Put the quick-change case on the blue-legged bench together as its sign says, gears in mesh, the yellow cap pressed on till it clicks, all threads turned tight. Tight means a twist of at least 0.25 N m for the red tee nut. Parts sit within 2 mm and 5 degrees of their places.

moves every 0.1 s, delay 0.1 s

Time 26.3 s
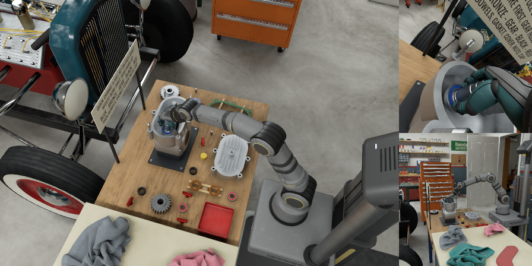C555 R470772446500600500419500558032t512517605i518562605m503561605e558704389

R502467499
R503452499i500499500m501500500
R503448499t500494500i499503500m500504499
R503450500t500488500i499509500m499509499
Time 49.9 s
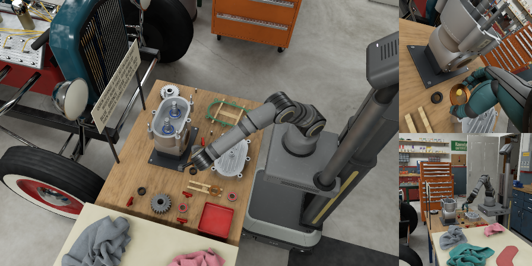C555 R500785419500600500486500599043t513510604i518566605m503566605e571711424

R492439535501481500500t499514499
R488440535501481500500
R481442535501481501500
R474446534501480501500
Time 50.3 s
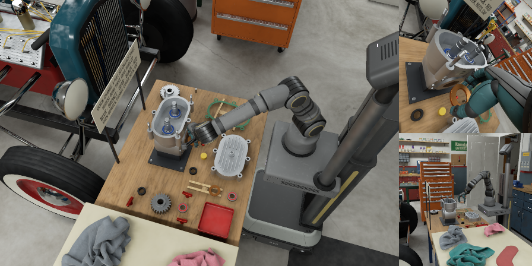C555 R496765431500600500465500594043t512510605i518565605m503565605e580702432

R463454533501479501500t501515498i499492499
R454465530501479500500
R449483525501480500500
R450498518501482500500
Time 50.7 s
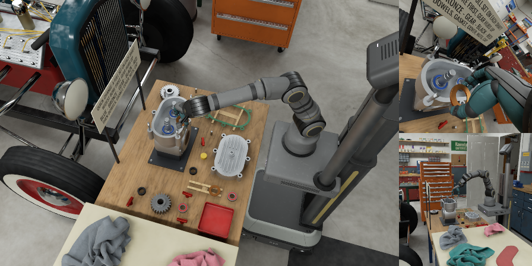C555 R483750442499600500444499583043t512510605i518565605m503565605e580701437

R461509511500486501500
R474514505500489501500
R487512501
hold
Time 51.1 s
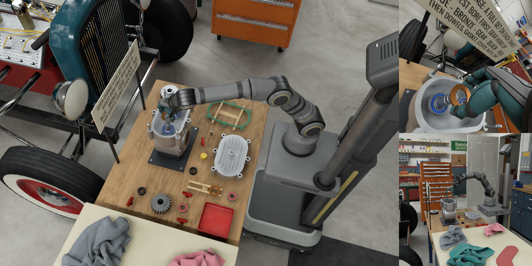C555 R470752447499600501431499572043t512510605i518565605m503566605e570707439

hold
hold
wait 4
R502501498t502514498
hold
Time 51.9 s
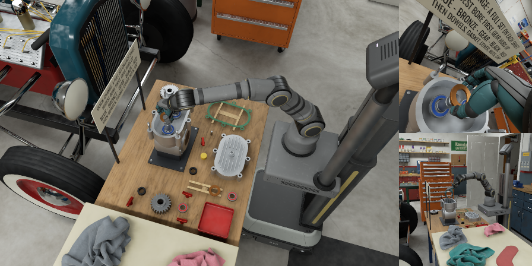C555 R470753447499600500430499571043t512510605i518565605m503566605e570708439

hold
hold
R501502499500500499500
R501505500499500498500
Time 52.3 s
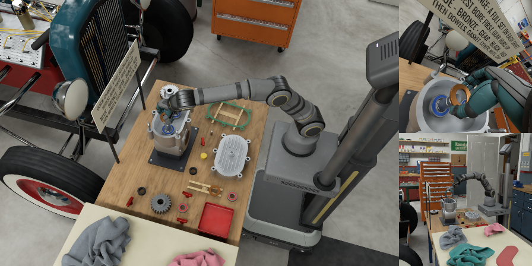C555 R470753446499600500430499571043t513510604i518565605m503565605e570708439

R501510500
R502514500
R502520499
R502526499
